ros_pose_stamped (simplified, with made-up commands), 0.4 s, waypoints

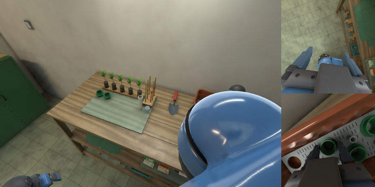R 162 -865 54, 2 -26 -97, -100 -8 0, 58. L 466 219 22, 26 0 -97, 0 -100 0, 94. Base. Camera 95 -52 737, 57 -46 -68, -62 -78 0
right_pose: {position: {x: 0.1620, y: -0.8653, z: 0.0545}, orientation: {x: 0.729, y: -0.672, z: 0.097, w: 0.087}}
right_gripper: {position: 0.0577}
left_pose: {position: {x: 0.4659, y: 0.2190, z: 0.0224}, orientation: {x: -0.991, y: 0.001, z: -0.131, w: 0.001}}
left_gripper: {position: 0.0940}
base: {forward: 0.0000, left: 0.0000, turn_left: 0.000}

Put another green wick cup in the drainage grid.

right_pose: {position: {x: 0.1654, y: -0.8511, z: 0.0939}, orientation: {x: 0.732, y: -0.669, z: 0.097, w: 0.086}}
base: {forward: 0.0000, left: 0.0001, turn_left: 0.000}
